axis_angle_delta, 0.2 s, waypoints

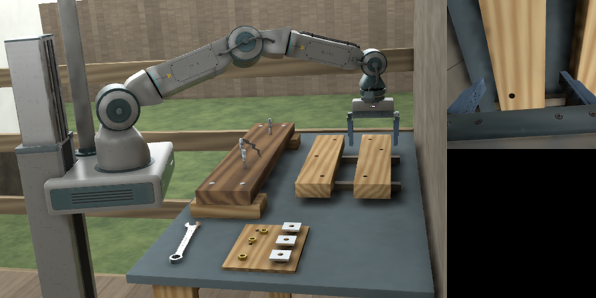R 757 76 96, 0 0 -100, -97 23 0, 110. Base. Camera 403 -1550 553, -4 96 -27, 100 2 -8

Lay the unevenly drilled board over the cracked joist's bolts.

position: -0.1 -1.4 -1.7; rotation: -0.04 -0.04 -1.00 0.5
base: 0.0 0.0 0.0
